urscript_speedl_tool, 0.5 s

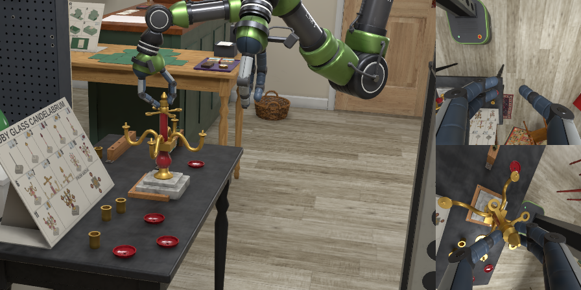R -143 475 1798, 34 94 10, 90 -35 27, 19, tips 0 -18 145, 12 18 147, -12 19 147. L 70 305 1211, -1 100 3, -29 3 -96, 34, tips 0 26 146, 12 -25 146, -12 -25 147. Base. Camera 1491, 1 32 95, 100 -3 0

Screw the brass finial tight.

speedl(in_tool([-0.005, 0.002, 0.002, -0.01, 0.54, -1.63]), a=5) # right
rq_move(185) # right
set_thumb([0.000, -0.017, 0.001]) # right
set_index([0.000, 0.017, 0.001]) # right
set_middle([0.000, 0.017, 0.001]) # right
speedl(in_tool([0.000, 0.000, 0.000, 0.00, 0.00, 0.00]), a=5) # left
rq_move(186) # left
set_thumb([0.000, 0.000, 0.000]) # left
set_index([0.000, 0.000, 0.000]) # left
set_middle([0.000, 0.000, 0.000]) # left
set_base([0.000, 0.000, 0.000])
